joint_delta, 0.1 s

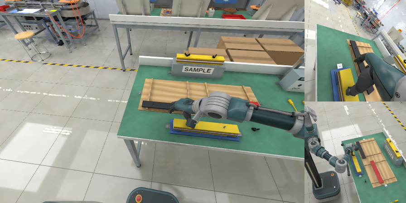R joints 87 57 -106 123 59 -40 29, 459 -69 63, 3 2 -100, 64 76 4, 88, tips 12 -8 123, 24 95 126, 7 95 125, -10 40 66, -22 39 60. Torso joints 663. Base. Camera 128 7 572, 62 10 -78, 16 -99 0

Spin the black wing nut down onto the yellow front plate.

R503469503468513503499496t506505501i500501500m500500500r500500500l500500500 B500500500
